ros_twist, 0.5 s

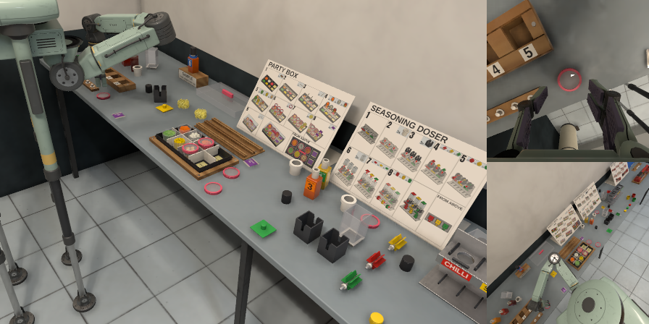R 392 295 81, 0 0 -100, -23 -97 0, 70. Base. Camera 63 -1466 819, 44 71 -55, 87 -49 7

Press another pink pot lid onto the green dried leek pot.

twist: {linear: {x: 0.000, y: -0.007, z: -0.101}, angular: {x: 0.00, y: 0.00, z: 0.00}}
gripper: {position: 0.070}
cmd_vel: {linear: {x: 0.000, y: 0.000}, angular: {z: 0.000}}
